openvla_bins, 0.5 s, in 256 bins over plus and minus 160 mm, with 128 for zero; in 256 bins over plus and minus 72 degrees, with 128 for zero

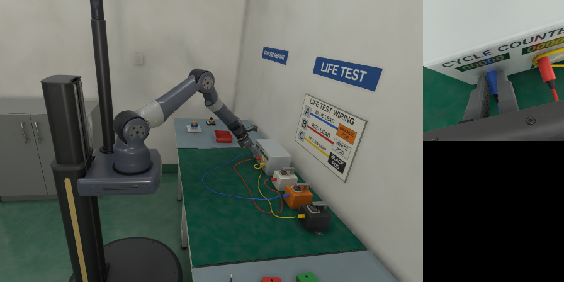R 247 63 1425, 56 70 44, 18 41 -89, 13. Base. Camera 665, 8 -91 -40

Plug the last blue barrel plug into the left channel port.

128 128 128 128 128 128 59 128 128 128
